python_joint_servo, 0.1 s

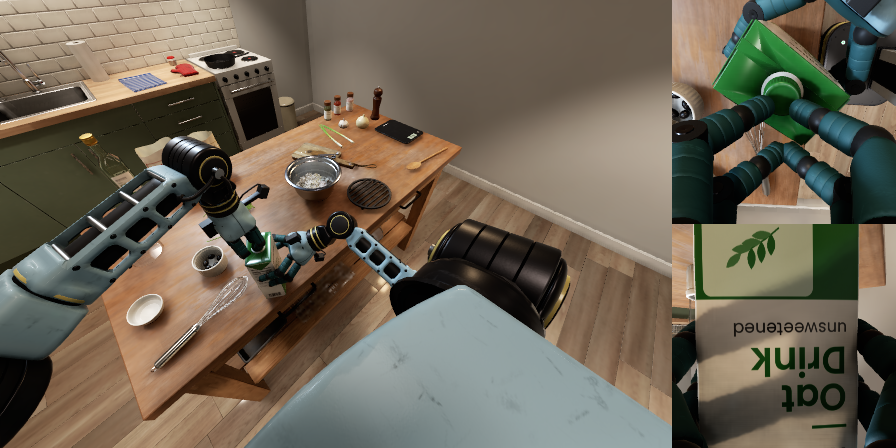R joints -14 17 5 118 73 -67 -151, 435 -136 120, 45 79 -42, -87 50 0, 83, tips 19 -53 131, 19 46 132, -19 45 132, -19 -58 133. L joints 82 -7 -78 71 -101 98 -101, 438 -113 219, 0 -2 -100, -100 -6 0, 9, tips 16 11 131, 19 -14 130, -19 -5 130, -19 5 130. Torso joints 838. Camera 103 -55 634, 45 -45 -77, -71 -71 0
right.servo_j([-0.242, 0.299, 0.086, 2.055, 1.275, -1.177, -2.633])
right.gripper.move(0.083)
right.move_thumb(0.019, -0.053, 0.131)
right.move_index(0.019, 0.046, 0.132)
right.move_middle(-0.019, 0.045, 0.132)
right.move_ring(-0.019, -0.058, 0.133)
left.servo_j([1.434, -0.114, -1.365, 1.234, -1.768, 1.709, -1.765])
left.gripper.move(0.009)
left.move_thumb(0.016, 0.011, 0.131)
left.move_index(0.019, -0.014, 0.130)
left.move_middle(-0.019, -0.005, 0.130)
left.move_ring(-0.019, 0.005, 0.130)
torso.move(0.838)

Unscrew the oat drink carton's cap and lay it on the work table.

right.servo_j([-0.242, 0.299, 0.086, 2.062, 1.269, -1.175, -2.623])
right.gripper.move(0.068)
right.move_thumb(0.018, -0.041, 0.132)
right.move_index(0.018, 0.029, 0.132)
right.move_middle(-0.020, 0.029, 0.131)
right.move_ring(-0.019, -0.051, 0.135)
left.servo_j([1.443, -0.127, -1.369, 1.211, -1.764, 1.723, -1.764])
left.gripper.move(0.000)
left.move_thumb(0.018, -0.005, 0.122)
left.move_index(0.019, 0.011, 0.117)
left.move_middle(-0.019, 0.013, 0.117)
left.move_ring(-0.019, -0.013, 0.117)
